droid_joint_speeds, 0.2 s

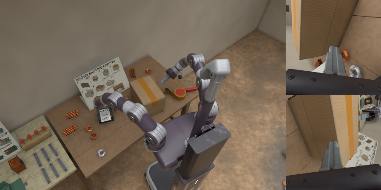R joints 17 47 19 75 -124 -72 128, 518 -145 212, 2 82 -58, 0 58 82, 0. L joints 25 55 26 61 -125 -73 130, 528 209 153, 10 -82 -57, -10 56 -82, 0. Torso joints 768. Base. Camera -430 518 1494, 55 -28 -78, -47 -88 -1

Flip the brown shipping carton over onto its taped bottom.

[0.02, 0.33, 0.04, -0.19, 0.04, 0.09, -0.17, 1.00, -0.37, -0.09, 0.06, 0.11, 0.05, 0.05, -0.13, 1.00, 0.000, 0.000, 0.000, 0.00]
